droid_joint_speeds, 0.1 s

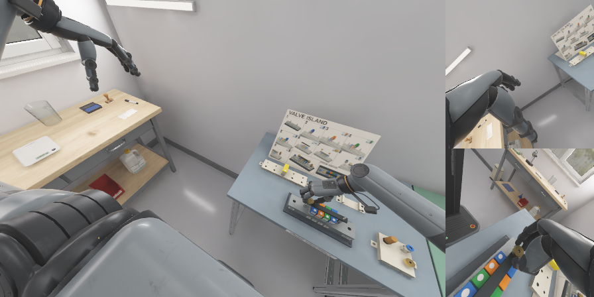R joints 52 53 -64 86 108 -63 -76, 541 -149 106, 1 0 -100, -26 97 -1, 25, tips 15 27 122, 26 70 124, 6 67 123, -13 40 61. L joints -40 75 85 120 101 -98 11, 330 508 553, 0 0 -100, -100 0 0, 96, tips 17 13 122, 29 -106 123, 6 -107 125, -18 -107 121. Torso joints 817. Base. Camera 119 40 721, 58 35 -73, 51 -86 0

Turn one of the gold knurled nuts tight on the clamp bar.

[0.39, -0.72, -0.12, -0.91, -0.12, -1.36, -1.78, 0.72, 0.000, 0.000, 0.000, 0.000, 0.000, 0.000, 0.000, 0.000, 0.000, 0.000, 0.000, 0.000, 0.00, 0.00, 0.01, 0.02, 0.00, -0.01, 0.01, 0.00, 0.000, 0.000, 0.000, 0.000, 0.000, 0.000, 0.000, 0.000, 0.000, 0.000, 0.000, 0.000, 0.000, 0.000, 0.000, 0.00]
